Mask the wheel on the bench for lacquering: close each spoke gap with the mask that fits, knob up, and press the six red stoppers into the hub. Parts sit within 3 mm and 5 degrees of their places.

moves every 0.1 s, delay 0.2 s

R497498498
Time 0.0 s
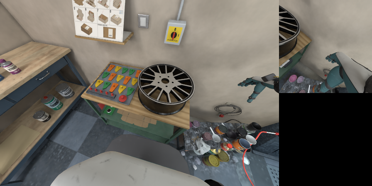C553 R647603327500600500525500597096t515488623i521606624m504606625r487607622l472604602e615512239 E514552

hold
Ri501500500r500489501l500498501
R498499499i502500500m501500500r500458494l502476507
Ri502500500m502500500r502437467l506446496
Rm502500500r503450448l507439468
Rr502477457l505462455
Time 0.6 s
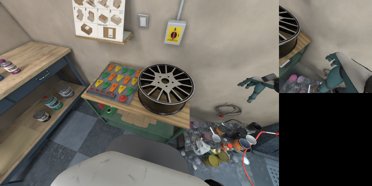C553 R647603327500600500525500597096t515488623i523605624m504606625r487577620l473589608e615512240 E514552

Rl501489465
Rl500500486
Rr500500498l500501494
R497500498r500500498
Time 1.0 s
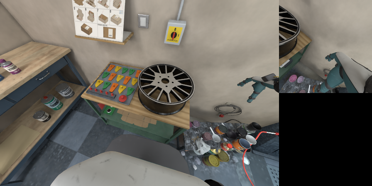C553 R647603327500600500525500597096t515488623i523606624m506606625r490539571l478538564e615512240 E514552

R497507498r500500498e502511497
R497516498r500500498e503520497
R498525499e504529497
R498528499r500500498e505531497
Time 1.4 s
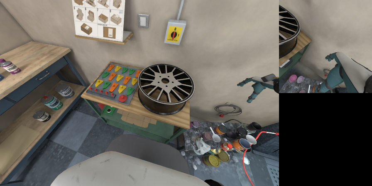C553 R647604327500600500524500597096t515488623i523606624m506606625r490539568l478539560e615511240 E514552

R498524499r500501499e505528496
R497520499r500501499e504525496
R498516499e503523496
R497518498e504525496
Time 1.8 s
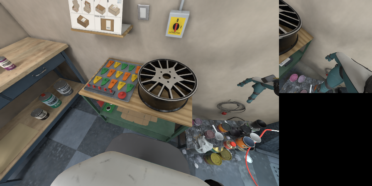C554 R647605325500600500524500597096t515488623i523606624m506606625r490540567l478539560e616513237 E514552

R498516499e504524495
R497518499e504526495
R498518498e504526495
R498517498e505526494
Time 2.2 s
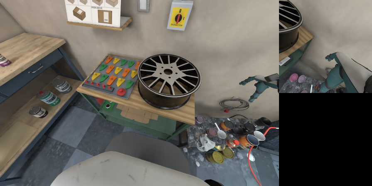C555 R646604322500600500524500597096t515488623i523606624m506606625r490540566l478539560e617513233 E514552

R498514499e504525493
R497509499e504525491
Re503515493
hold
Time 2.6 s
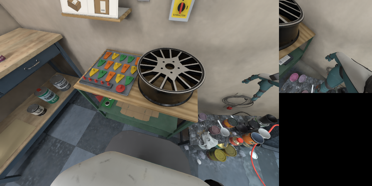C557 R645602319500600500525500597096t515488623i523606624m506606625r490540566l478539560e618515227 E514552

hold
hold
hold
R505492494500501498500t500502501i500497501m500498500
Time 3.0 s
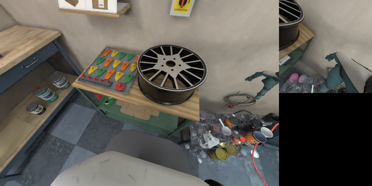C557 R645600318500600500524500597096t515488623i523606624m506606625r490540566l478539560e618515225 E514552

R513483488501502497500t500512501i500485501m500488500
R521473479501503496500t500511501
R523469474500504497500t500513501i501489500m500488500
R520469473t500512500i501490500m500488500
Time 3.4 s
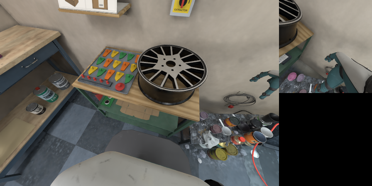C557 R650595314503600501527498596082t515497624i523592626m506597625r490540566l478539560e621520217 E514552

R514472474t500512500i500489500m500488500
R506475479499498500500t500511500i500489500m500488500
R497478486499495502500t500511500i500488500m500488500e503555491
R489479492499492502500t500510500i500488500m500488500e502544503
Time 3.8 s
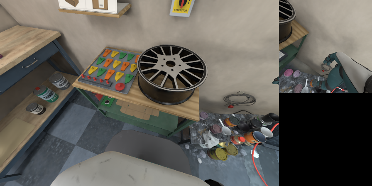C557 R656585306504600501529498596058t515510625i524581626m506584625r490540566l478539560e623532206 E514552

R484480497499490503500t500509500i500494500m500489500e501548514
R480478502499488502500t500509500i500495500m500495500
R476478506499486502500t500503500m500496500
R475477509499486500500i500498500m500499500
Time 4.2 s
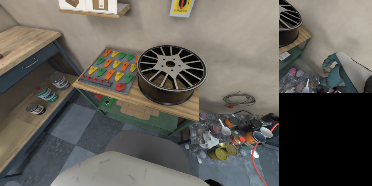C557 R652578304501600500519499598033t515521625i524570626m506570626r490540566l478539560e624552206 E514552

R478479508500488500500t500506499i499496499m500495499r500500499l501500499
R483485506500491500500t500502500i500500499m500499500
R491491502
Ri500502500
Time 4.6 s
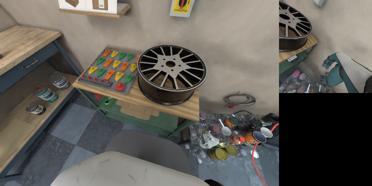C557 R643569307501600500500500600023t515527624i523566625m506566625r490540566l479539559e623568222 E514552

Rm500501500
hold
hold
hold
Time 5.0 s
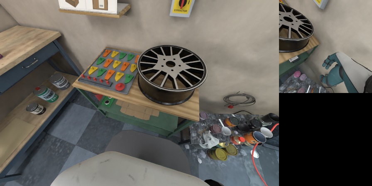C557 R643569307500600500499500600026t515526625i523568625m506567625r490540566l479539559e622568224 E514552

R498498499
R498497499
R498497499
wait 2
B500501500
B502506502
B505514506
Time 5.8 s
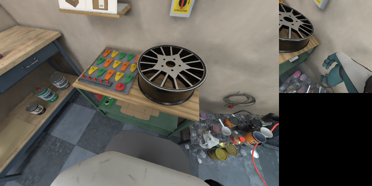C557 R642568307500600500499500600026t515526625i523568625m506567625r490540566l479539559e622568224 E514552

B509523510
B511532513
B514540516
B516547519
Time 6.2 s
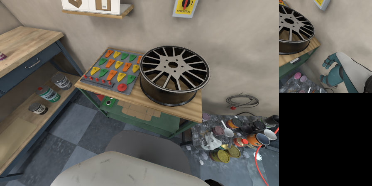C557 R642569308500600500499500600026t515526625i523568625m506567625r490540566l479539559e621568225 E514552

B518552521
B520558523
B521562526
B522566527
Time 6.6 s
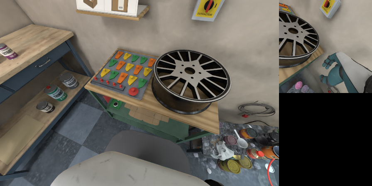C557 R642568307500600500499500600026t515526625i523568625m506567625r490540566l479539559e619568227 E514552

B523568528
B524570528
B523570529
B523570528
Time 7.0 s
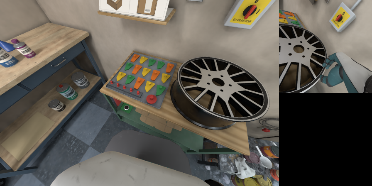C557 R642568307500600500499500600026t515526625i523568625m506567625r490540566l479539559e619568227 E514552

B522567527
B522564526
B520559525
B519553522
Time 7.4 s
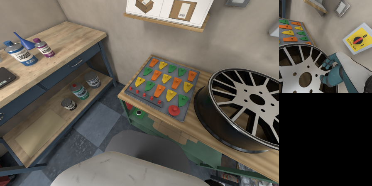C557 R642568307500600500499500600026t515526625i523568625m506567625r490540566l479539559e623568223 E514552

B516548520
B514541517
B512534514
B509526510
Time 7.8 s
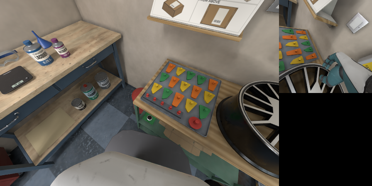C557 R643568307500600500499500600027t515526625i523568625m506567625r490540566l479539559e623568222 E514552

B506518507
B503508504
hold
hold
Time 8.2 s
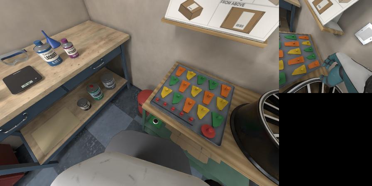C557 R643568307500600500499500600027t515526625i523568625m506567625r490540566l479539559e624568222 E514552

hold
hold
hold
hold
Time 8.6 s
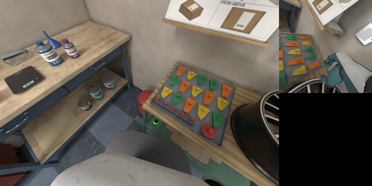C557 R643569307500600500499500600027t515526625i523568625m506567625r490540566l479539559e622568223 E514552

hold
hold
R499498499 E496500
E478499
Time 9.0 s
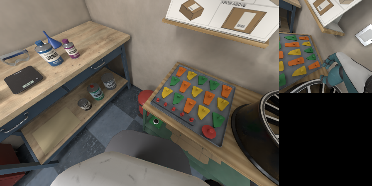C557 R642568307500600500499500600027t515526625i523568625m506567625r490540566l479539559e623568223 E514552

E448497
E413494
E384492
E366491
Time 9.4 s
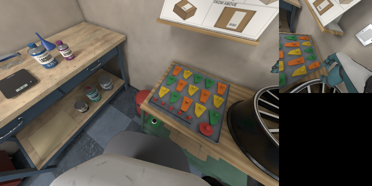C557 R636568317500600500491500600027t515526625i523568625m506567625r490540566l479539559e622568232 E510552

E362491
E374492
E400493
E436496
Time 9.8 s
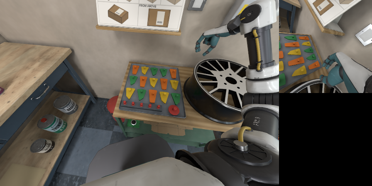C555 R575569372500600500444500583027t515526625i523568625m506567625r490540566l479539559e604569291 E481550

hold
hold
hold
hold
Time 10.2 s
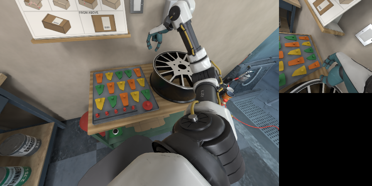C553 R522570389500600500419500559027t515526625i523568625m506567625r490540566l479539559e577570322 E461549

hold
hold
R496495503500501500500
R493492509500503500500
R486487517500505500500
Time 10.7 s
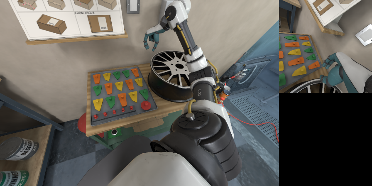C553 R520570389500600500419500558027t515526625i523568625m506567625r490540566l479539559e575570323 E460549

R482485522500507500500
R476482527500509500500
R473482530500512500500
R470485529500516499500
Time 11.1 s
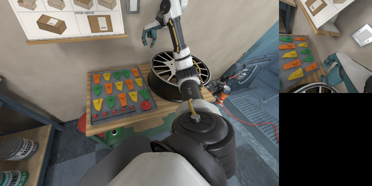C553 R514566396499600500423500564027t515526625i523568625m506567625r490540566l479539559e550574332 E460549

R472493523501520499500
R478508509501523499500
R487524493501525499500
R496538478501523499500
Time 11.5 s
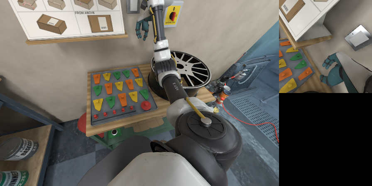C553 R505562406499600499436500577027t515526625i523568625m506567625r490540566l479539559e531570335 E460549

R500545468501519500500
R498547462500514500500
R490548459500511500500
R478545462500509500500
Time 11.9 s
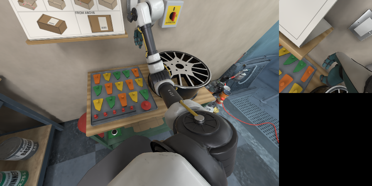C553 R502575401500600500462500593027t515526625i523568625m506567625r490540566l479539559e532586329 E460549

R467542467499507500500
R456536474499506500500
R450531479499504499500
R444527484500503499500
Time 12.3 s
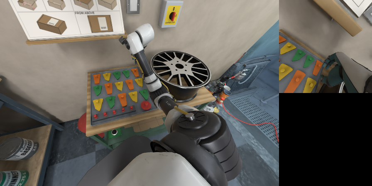C553 R494593386499600501475499597027t515526625i523568625m506567625r490540566l479539559e530604318 E460549

R442524488500502500500
R439522492
R439521495
R438520498500499500500
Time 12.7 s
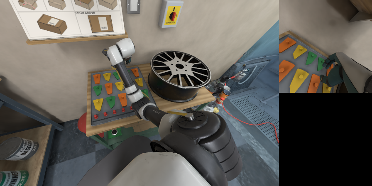C553 R474605380500600500480500598027t515526625i523568625m506567625r490540566l479539559e506610304 E460549

R438521500501498500500
R439519503501497500500
R442519505501495500500
R445517509500493500500
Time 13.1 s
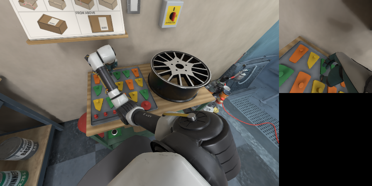C553 R447615379500600500478500598027t515526625i523568625m506567625r490540566l479539559e487604296 E460549

R450517513500491501500
R459513516501491501500
R469510517501490501500
R480504515501492501500
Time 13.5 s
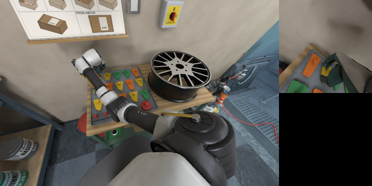C553 R428622383501600499470501595027t515526625i523568625m506567625r490540566l479539559e480596298 E460549

R490501512500494501500
R497499507
hold
hold
